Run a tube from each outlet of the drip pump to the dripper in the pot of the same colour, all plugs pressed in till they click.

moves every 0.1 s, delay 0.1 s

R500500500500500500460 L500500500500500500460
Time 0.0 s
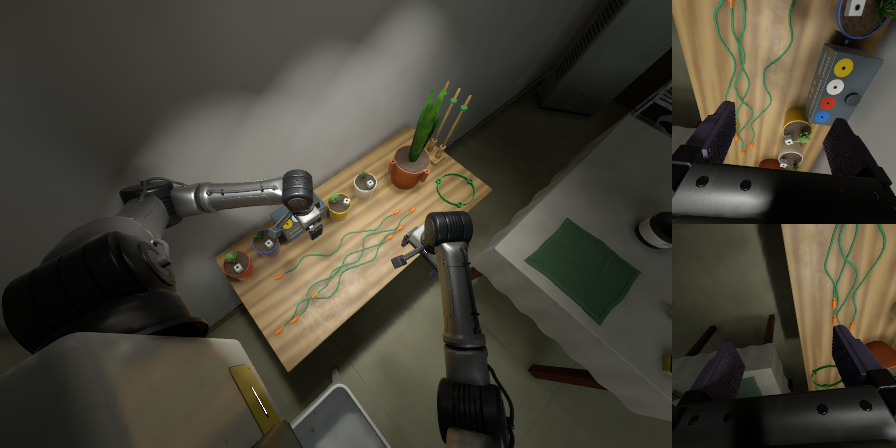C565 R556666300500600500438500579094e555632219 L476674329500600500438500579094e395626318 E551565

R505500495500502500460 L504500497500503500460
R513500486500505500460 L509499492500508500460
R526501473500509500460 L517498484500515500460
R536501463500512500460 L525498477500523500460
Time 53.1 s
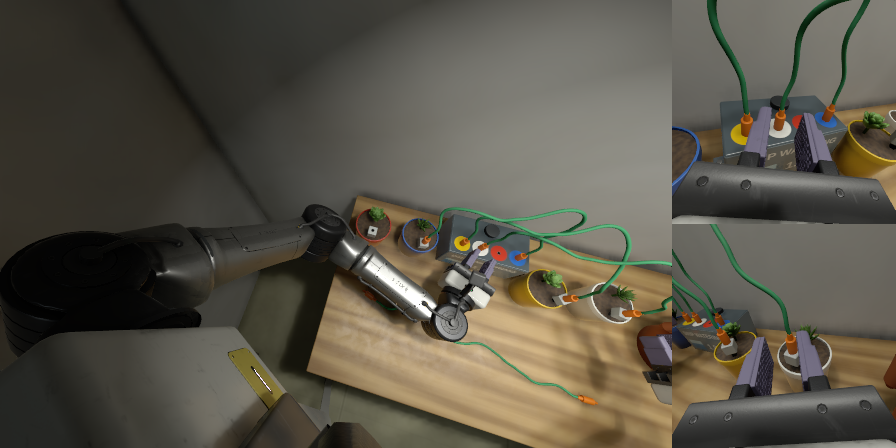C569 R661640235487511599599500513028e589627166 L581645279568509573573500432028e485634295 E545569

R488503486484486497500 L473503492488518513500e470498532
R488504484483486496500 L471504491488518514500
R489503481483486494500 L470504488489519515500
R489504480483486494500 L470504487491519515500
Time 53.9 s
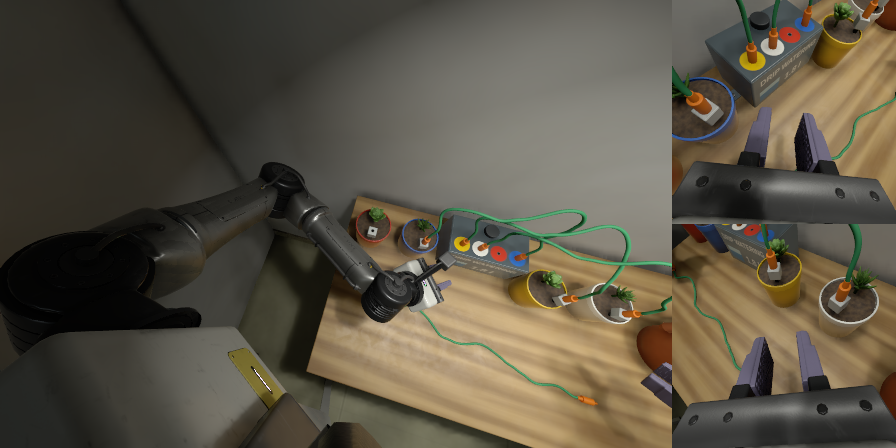C569 R651643220458560569585499552028e596616154 L555647269578558522527501404028e463627319 E545569

R490508480485486490500 L466507488496519519497
R490511481486486489497e502491485 L466510490497519519500
R491515481487487488500 L467514491498519519500
R492518481487487488500 L467516490500519519500
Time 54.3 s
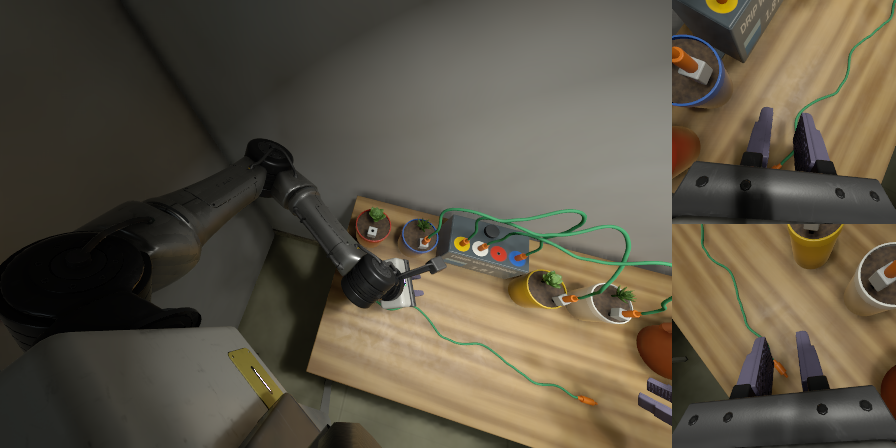C569 R647647211458579545573500569025e596612148 L540651265562578500499501400025e459618328 E545569

R493520482488486487500 L468516490501519518500
R494520484489486487500 L471516493502518518500
R496520487489486486500 L477517495504518519500
R498519490490487485500 L483516497506519518500
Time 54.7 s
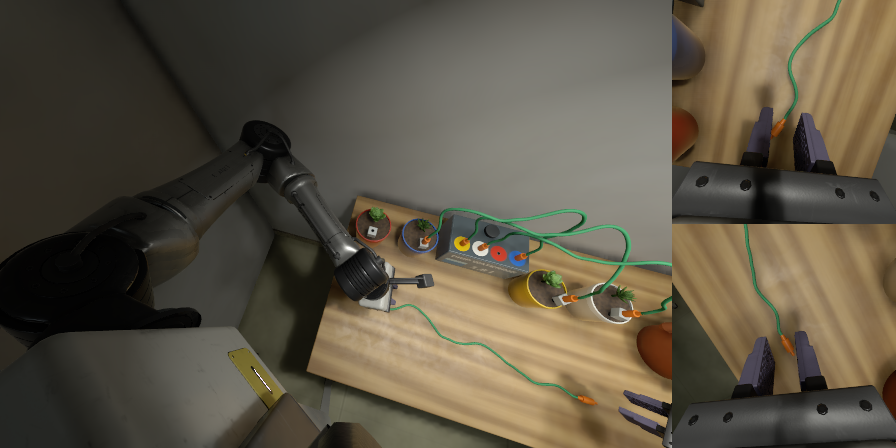C569 R644656205468592522557500582025e595612143 L527658261537592489471500404025e461611331 E545569

R501519493491487484500 L490515498507519517500
R502518496492486484500 L493515500507518517500
R502517498493487485500 L495514501508517516500
R503516499494489486500 L497512501508515513500
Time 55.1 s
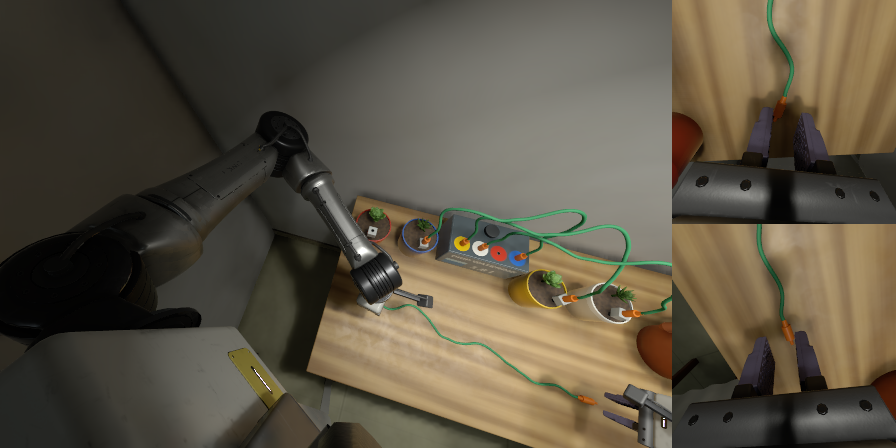C569 R644664203488599505539500592025e594612140 L524665261511599493446500416025e472606330 E545569

R502512499496491489500 L499509501506512510500
R501507499497494493500 L499506501505508507500
hold
R500501501500499499500 L500501500
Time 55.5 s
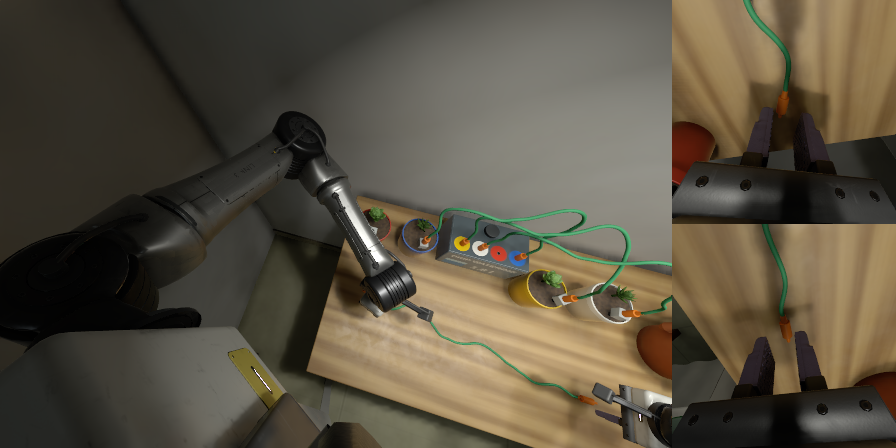C569 R645668202500600499530501595025e594613140 L523668261500600500436500423025e478604327 E545569

L499501500500500500500
hold
L500500500
hold
R500503500 L501503500
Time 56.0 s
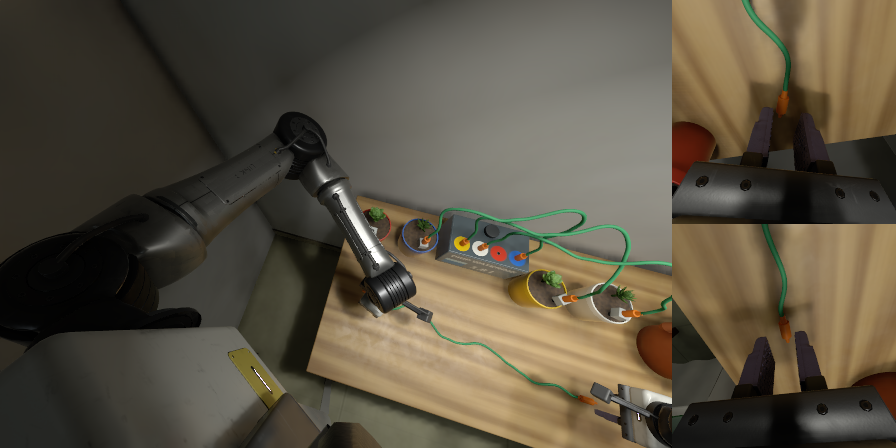C569 R645668202500600500530500596025e593613139 L523668261500600500436500423025e478604327 E545569

R500509499 L500508500
R500518499 L500517499
R500526499500499500500 L501525499500499500500
R500528499 L501527499
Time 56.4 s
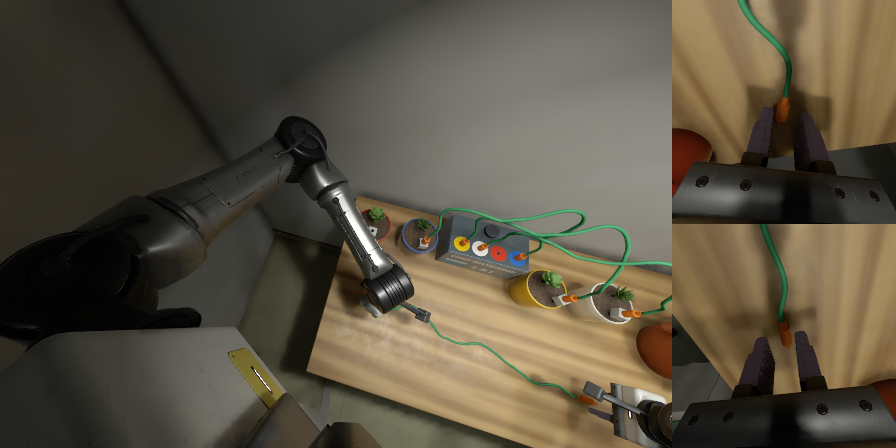C569 R645675202500600500529500596025e592615141 L523675261500600500436500423025e478608326 E545569

R500524500 L500524500
R501517500 L500517500
R500512501 L500511500
R500507500 L500506500
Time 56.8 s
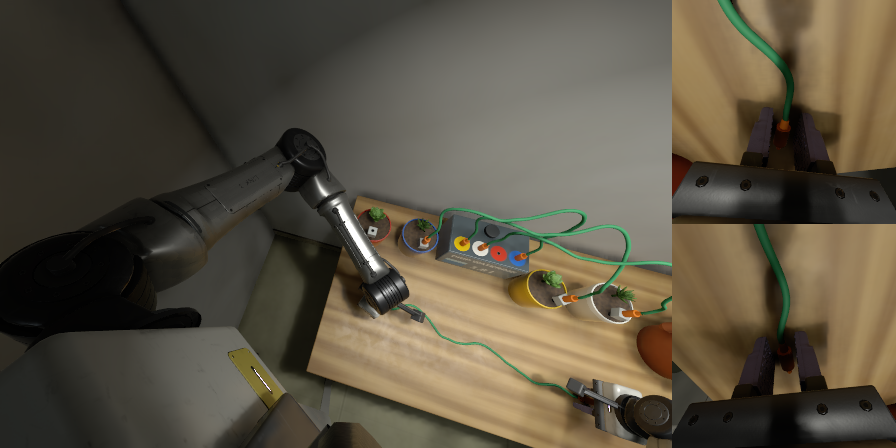C569 R645683202500600500529500596025e591619143 L523683261500600500437500423025e477612324 E545569

L500503500
R500502499500500500475 L500502500500500500475
hold
hold
hold
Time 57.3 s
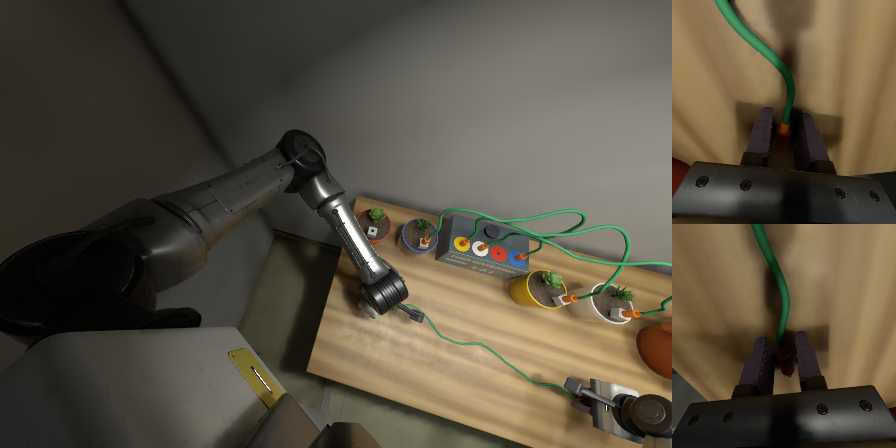C569 R645683202500600500529500596024e591619143 L523683261500600500437500423025e477612324 E545569

R500502500
hold
hold
hold
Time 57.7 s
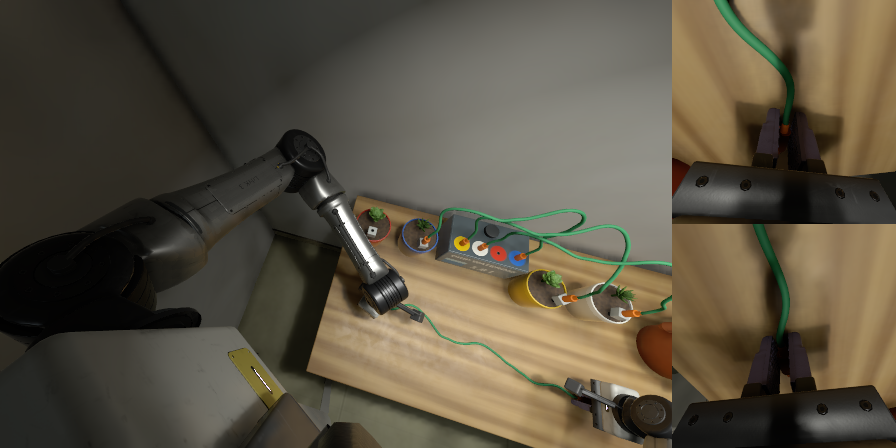C569 R645683202500600500529500596013e591619143 L523683261500600500437500423013e477612324 E545569

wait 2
R500493501 L500491500
R499483501500501502500 L500480500499499499500
R499472501503505508500 L502468500495494493500e486493512
R498467501505509514500 L503463499491489487500
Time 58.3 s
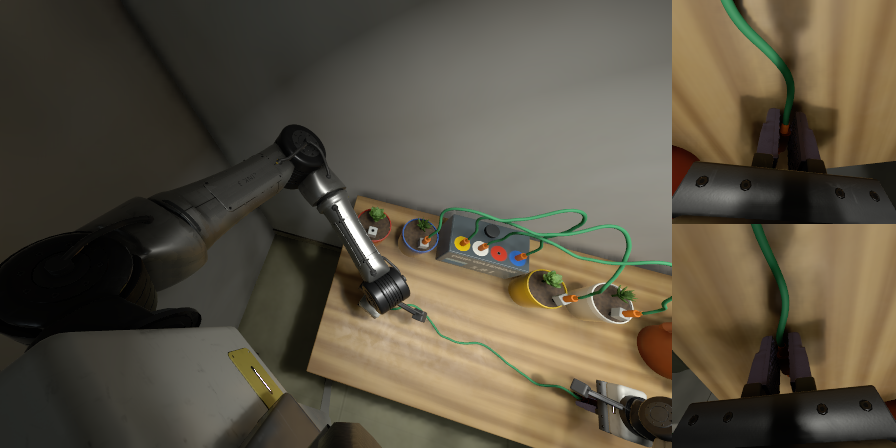C569 R645676202495600502532500595013e592616142 L524675261505600497439500420013e475609326 E545569

R497467502507511518500 L502463498489486484500
R496470503508512519500 L503465499490486483500
R495470505509513519500 L504466500491485482500
R492469509510513518500e504495501 L504465502491485481500
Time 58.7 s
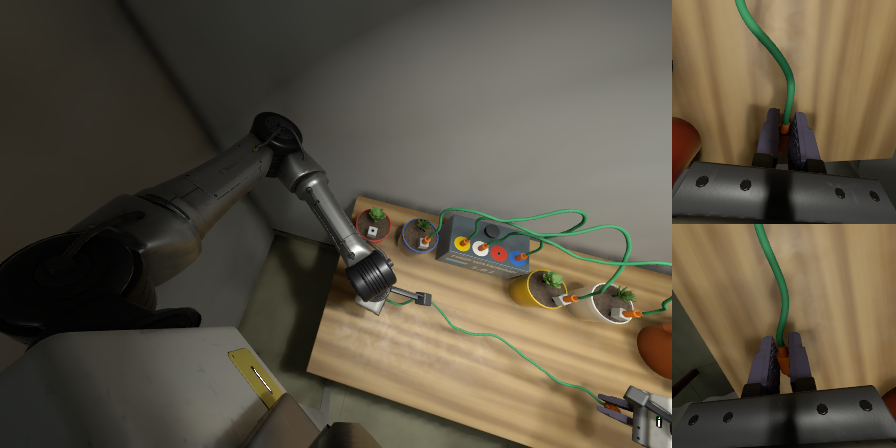C569 R643662203470594517548500587013e594614143 L525659261531594486458501409013e463608332 E545569

R487470516511513518500 L503465506492485480500
R483472524511513517500 L502468511494484480500
R477479533512513516500 L501476516495483480500
R473487539513514515500 L500484520497483480500
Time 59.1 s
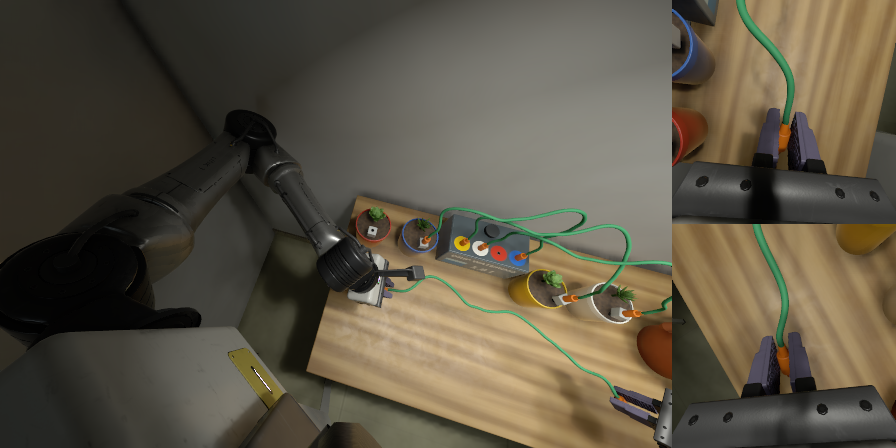C569 R636650213454579539565500576013e594615144 L526646265560579488481500402013e448611335 E545569

R470493543514514514500 L499492522498484480500
R469496544515514514500 L499496523499484481500
R470497545515515513500 L499498524500483481500
R470498545515515511500 L499497524502482481500
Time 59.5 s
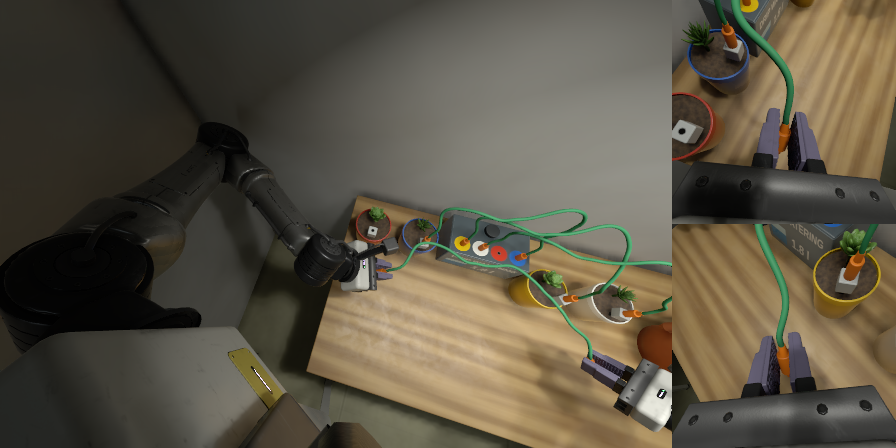C569 R623648233451558565580500560013e586626147 L526643275581559504505500400013e432618332 E545569

R470498546516515510500 L498497525503482481500
R470497547516515509500 L497498526504481482500
R469497548516516508500 L496497527506481483500
R469497548516516507500 L496496527507481483500
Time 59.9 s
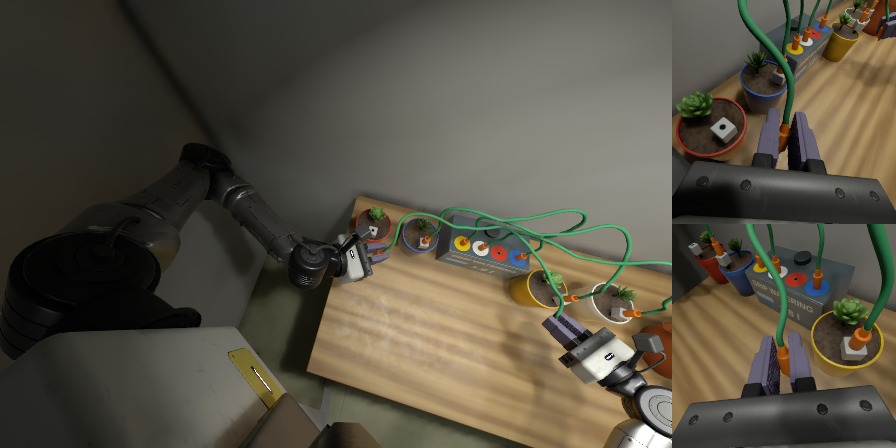C569 R610647253462534586591500540013e574640153 L525641286589535530532500405013e421626324 E545569

R469497548516516506500 L496497528507481484500
R469497548516516504500 L495497527508481485500
R471497546515516503500 L495497526509481487500
R474497541513515502500 L495497523508483489500
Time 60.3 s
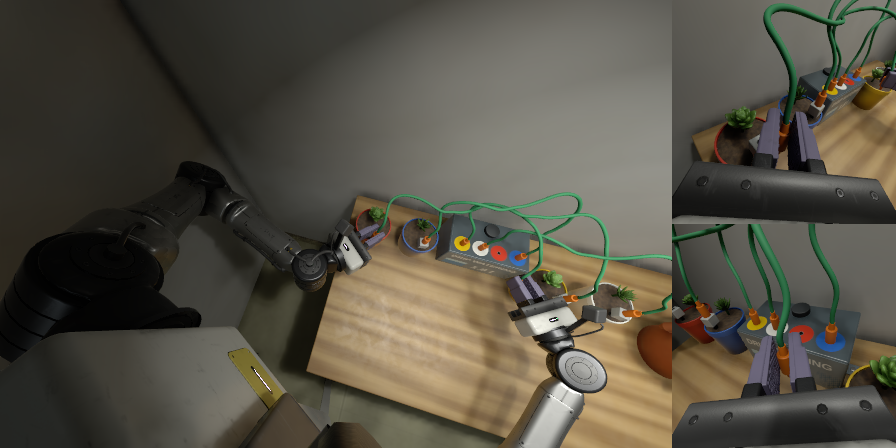C569 R597645274483510598598500518013e557652164 L523640298581510557558500418013e418632318 E545569

R480498531509511501500 L496498517506487492500
R487499520506507501500 L497498511504491495500
R494500510 L499499505
hold
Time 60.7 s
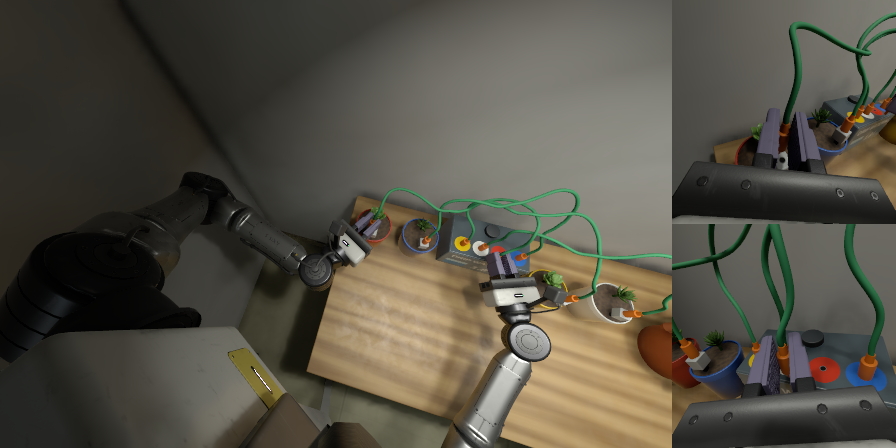C569 R591645284494500600600500506013e547656172 L522639303573500568568500427013e419635315 E545569

hold
hold
R501500500
R507500500 L501500499
R515500502 L503500498
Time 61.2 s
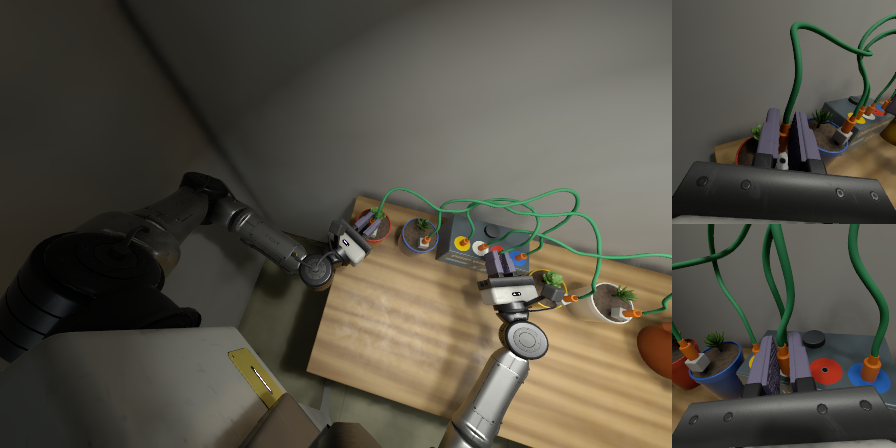C569 R592645284494500600600500506013e548655172 L522639303573500568568500427013e419635315 E545569

R524500507 L504501497
R527503512 L504503497
R517506511 L503506498
R505509507 L501508499
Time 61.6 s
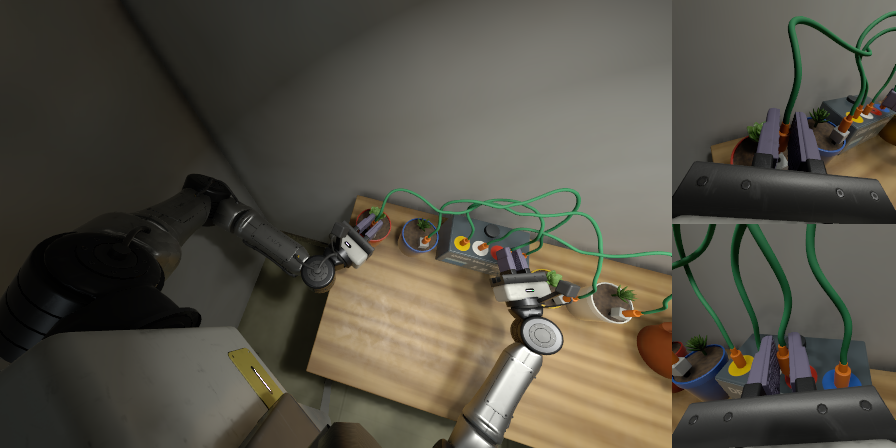C569 R601646287494500600600500506013e553653178 L523640302573500568568500427013e420636314 E545569

R499509502 L499507499
R500506500 L499506500
R501505500 L500505500
R500505500 L500505500
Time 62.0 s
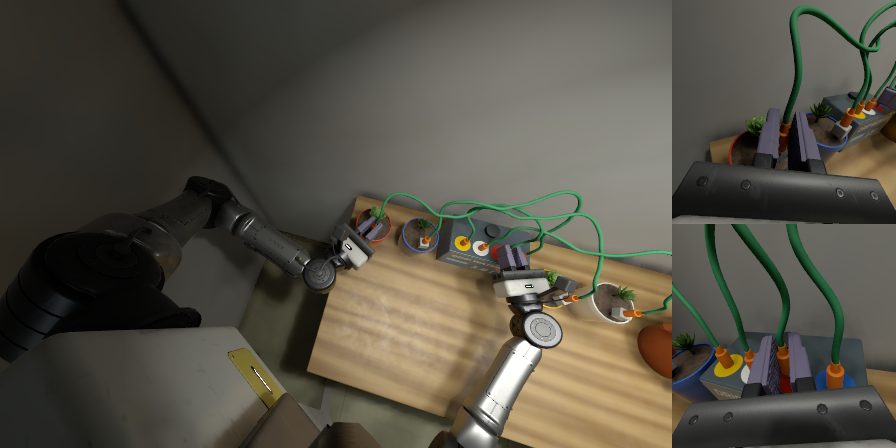C569 R602649288494500600600500506013e552653179 L523643302573500568568500427013e420637313 E545569

R498507499 L499506500500500501500
R499508499 L499507499
R499507499498500500500
hold
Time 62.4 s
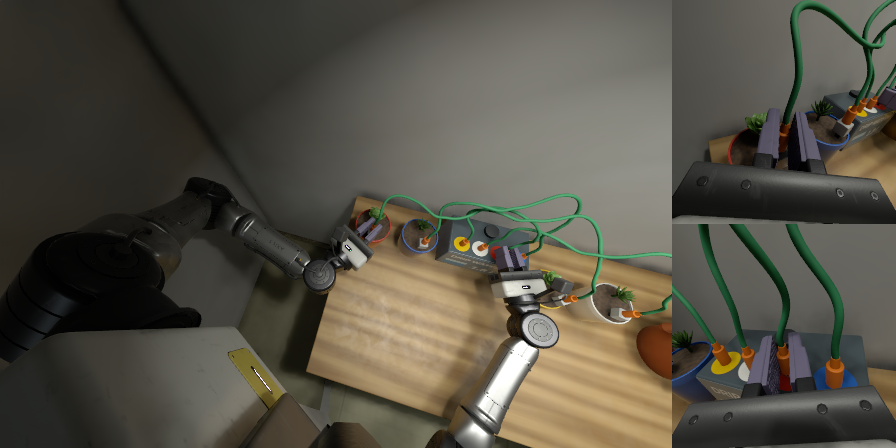C569 R601650288494500600600500506013e551654179 L523645302573500568568500427013e420637313 E545569

hold
R499509498 L498508499499500502500
R498514498498500500500 L498511499
R498518497497500500500 L497515499498499503500
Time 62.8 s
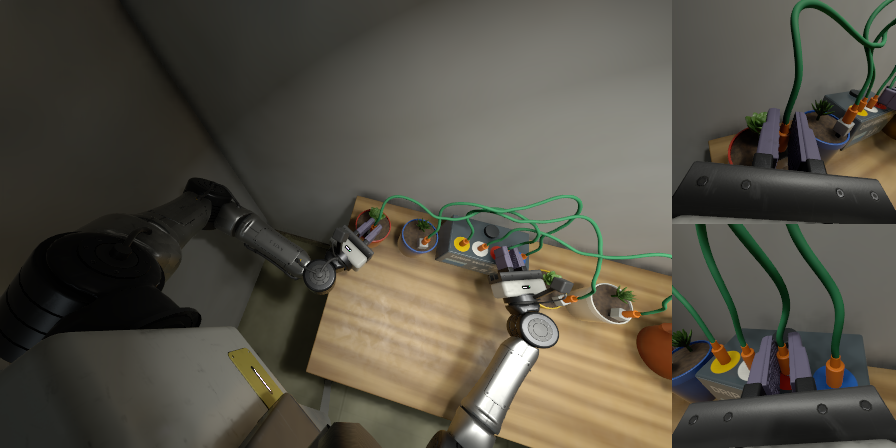C569 R601651288494500600600500506013e551654179 L523645302573500568568500427013e420638312 E545569

R498520497496500501500 L497518499497499504500
R497521496 L497519499
R497523496495501500500 L497518499498500504500
R497524496
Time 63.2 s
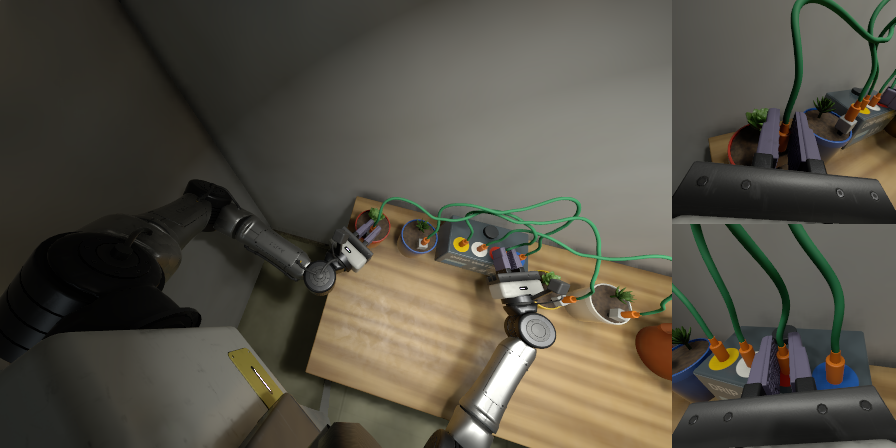C569 R601652288493499600600500507013e550654179 L523647302573500569569500427013e419638311 E545569

R497523496 L497518499497500505500
R497518497 L497514499497500504500
R498513498496501501515 L498510499498500503515
R499508498497501500500 L499506499499500502500
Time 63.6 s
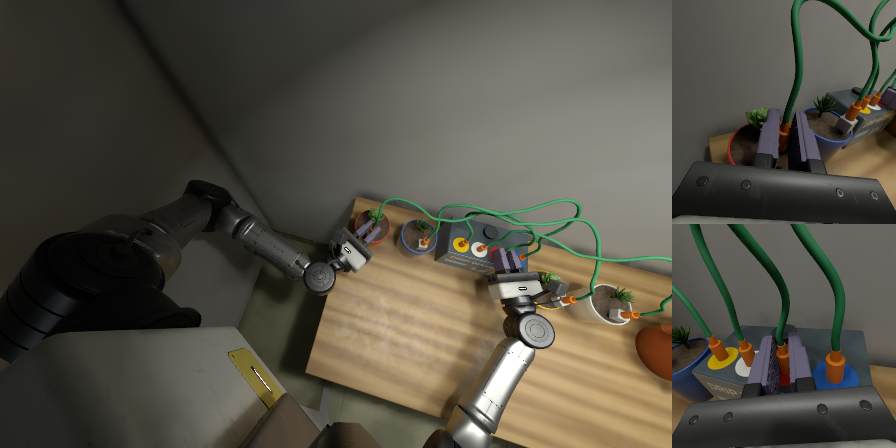C569 R601652288494499600600500506013e550654179 L523647302573500569569500427013e419638311 E545569

R500503499498501500500 L499502500499500501500
R500501500499500500500 L500500500
R501498501 L501497500500500500500
R501497501 L501497501
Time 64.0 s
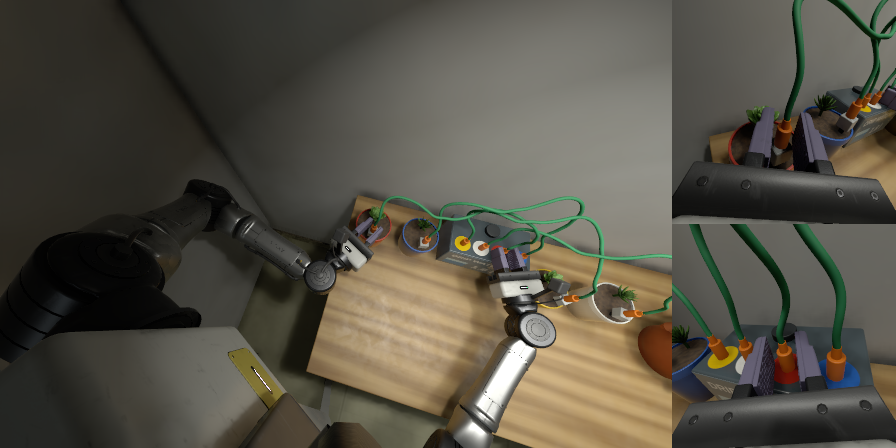C569 R601652288494500600600500506028e551653180 L523646302573501569569500427028e420638312 E545569

hold
hold
hold
hold
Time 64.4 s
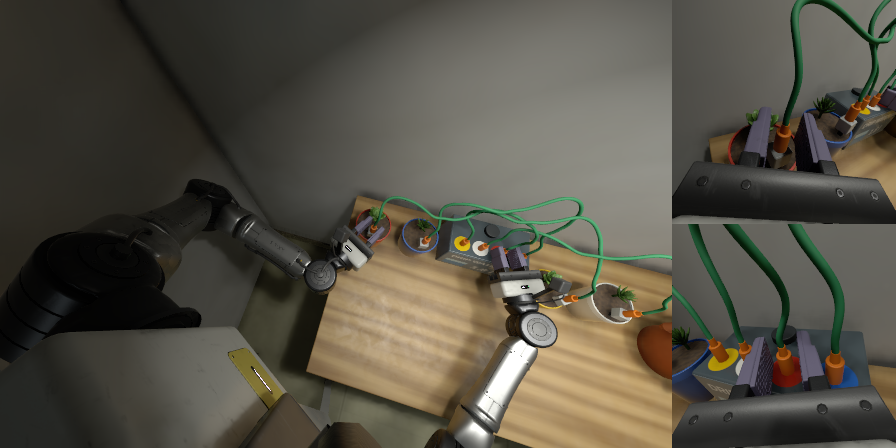C569 R601652288494500600600500506028e551653180 L523646302573500569569500427028e420638312 E545569

hold
R501497491 L494497494
R501492480 L486492486e493499499
R502487465 L476486475e487499496
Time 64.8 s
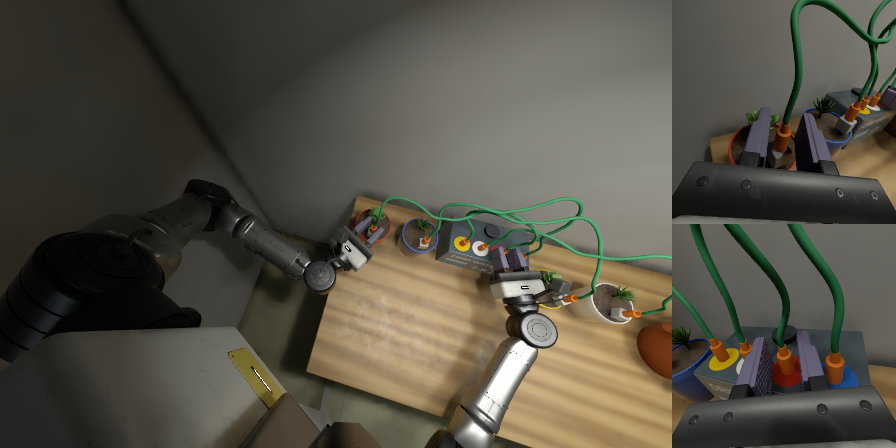C569 R602650286494500600600500506028e551654176 L521645300573500569569500427028e418638312 E545569

R503482455500500500540 L469481469500500499540e483501492
R503480453500500500540 L466480468500500500540e482503490
R502480459500500500540 L470480472500500500540
R502480476501500500540 L482480483500500500540
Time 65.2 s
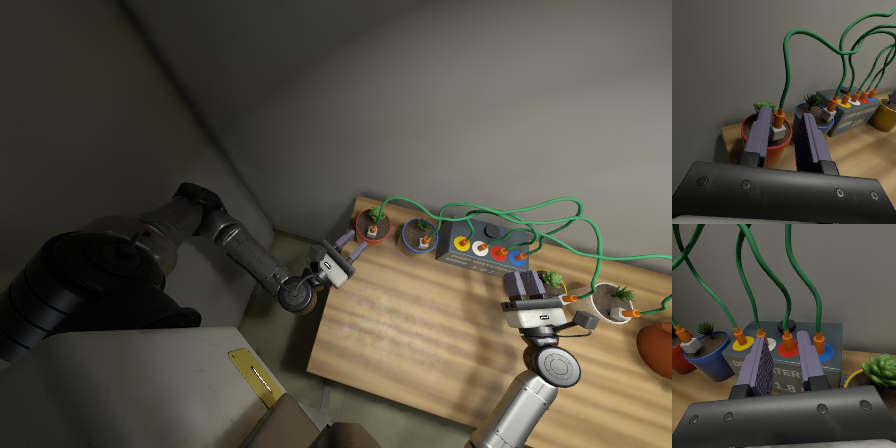C569 R603643267494501600600500506028e552653159 L508637288573501568568500427032e411639308 E545569

R501483492501500500540 L494483494500500500534
R501490500500500500533 L500490501
hold
hold
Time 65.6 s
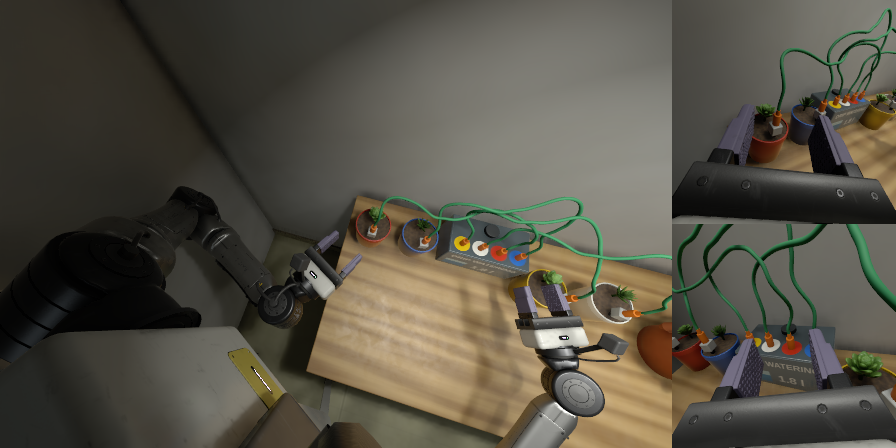C569 R603637263494500600600500506060e553653156 L505631285573501568568500427068e410639307 E545569

hold
hold
hold
hold
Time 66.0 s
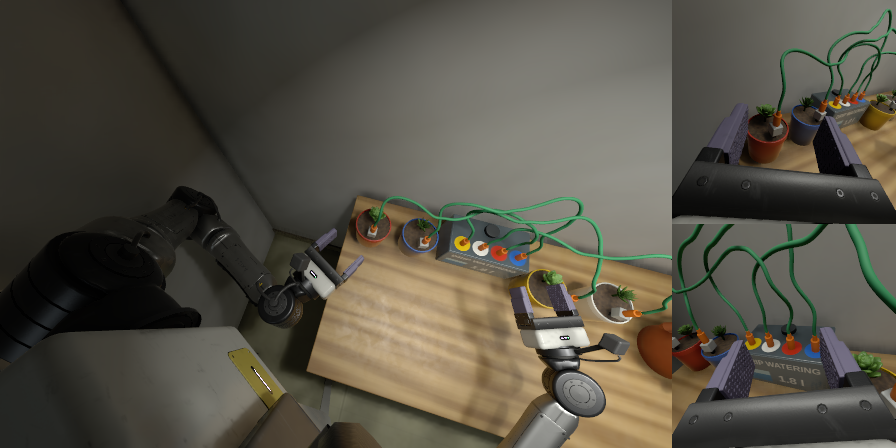C569 R603637263494500600600500506070e553653156 L505631285573501568568500427070e410639307 E545569

L500500499
hold
hold
hold
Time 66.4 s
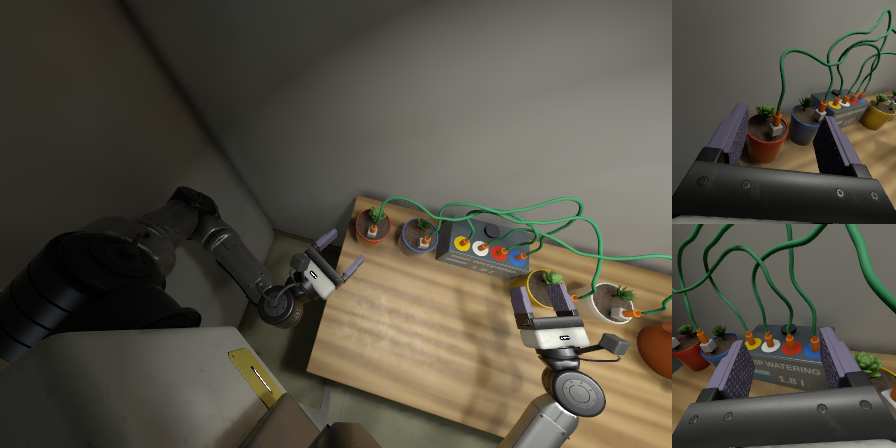C569 R603637263494500600600500506070e553653156 L505631285573501568568500427070e411639307 E545569

hold
hold
hold
hold
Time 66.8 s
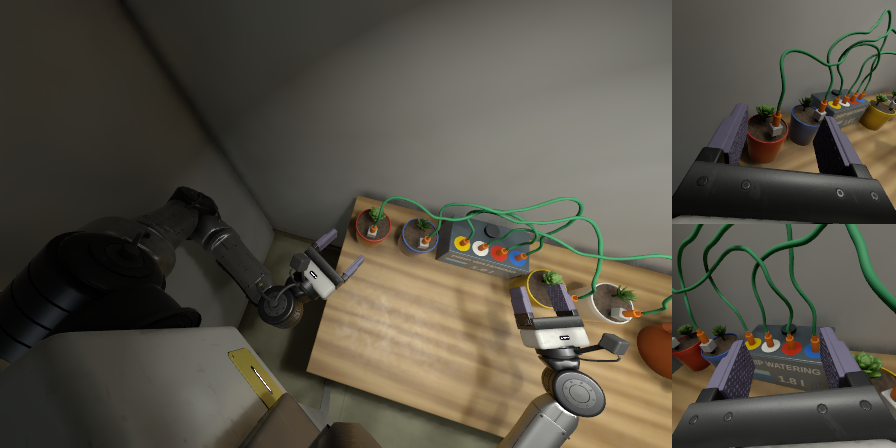C569 R603637263494500600600500506070e553653156 L505631285573501568568500427070e411639307 E545569

hold
hold
hold
hold
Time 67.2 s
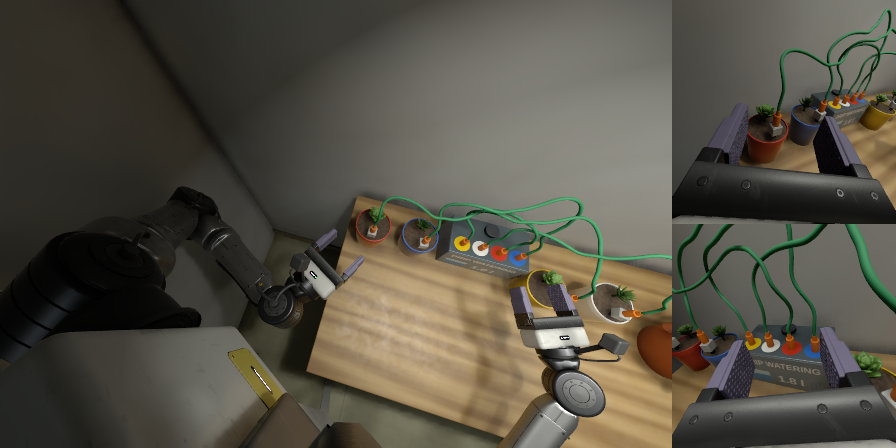C569 R603637263494500600600500506070e553653156 L505631285573501568568500427070e411639307 E545569

done
